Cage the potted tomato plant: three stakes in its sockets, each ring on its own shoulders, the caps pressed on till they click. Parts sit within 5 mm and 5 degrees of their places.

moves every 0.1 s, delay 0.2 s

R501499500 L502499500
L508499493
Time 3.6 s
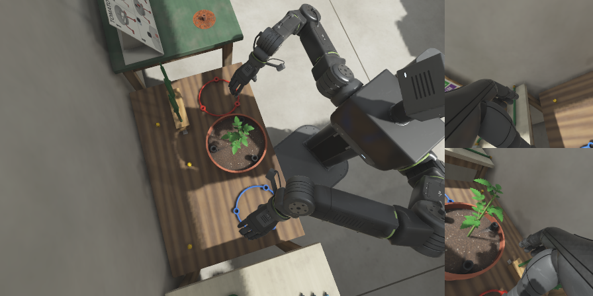C576 R520720365500600500422500438080t513490603i518589604m503590605r489590602l476588586e580709432 L521687245500600500578500562081t513510603i518411604m503410605r489410602l476412586e614645241

L516499481
L527499467
L537499455
L543500449
L545500446e545501466
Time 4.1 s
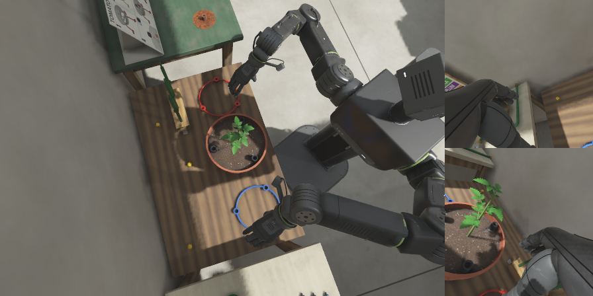C576 R520720365500600500422500438080t513490603i518589604m503590605r489590602l476588586e580709432 L526687239500600500578500562081t513510603i518411604m503410605r489410602l476412586e618644237

L545500445e546503468
L545499445e545506471
L545499445e545509472
L546499445e544512475
L542500449e539513479
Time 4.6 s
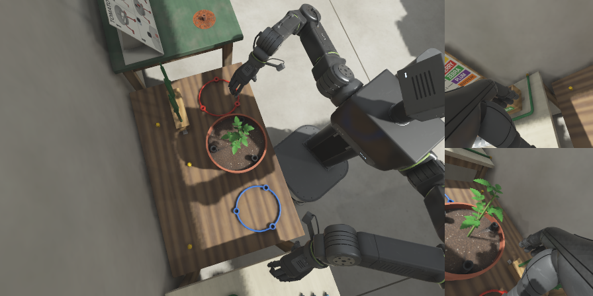C576 R520720365500600500422500438080t513490603i518589604m503590605r489590602l476588586e580709432 L543687217500600500578500562081t513510603i518411604m503410605r489410602l476412586e636645223

L536500456e533512483
L526499469
hold
L507500493
hold
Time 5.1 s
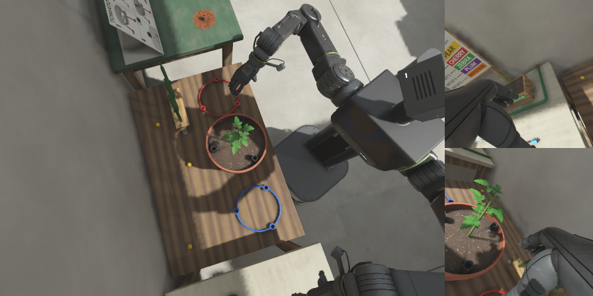C576 R520720365500600500422500438080t513490603i518589604m503590605r489590602l476588586e580709432 L558687199500600500578500562081t513510603i518411604m503410605r489410602l476412586e651649214

hold
hold
R502499500
hold
L502499501
hold
hold
L502499500
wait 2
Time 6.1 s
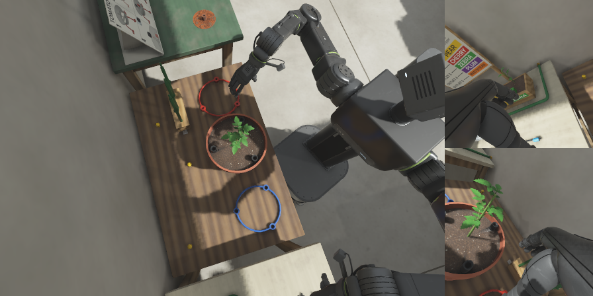C576 R520720365500600500422500438080t513490603i518589604m503590605r489590602l476588586e580709432 L559687198500600500578500562081t513510603i518411604m503410605r489410602l476412586e653650214

L502499500
R501496500 L502496500
R501490500e499491500 L502490500e500491500
R501483500e500484500 L501483500e500483500
R501476500e501475500 L501476500e499475500
R502470500e499471500 L501470500e499472501
R502466500e497470500 L502466500e499471501
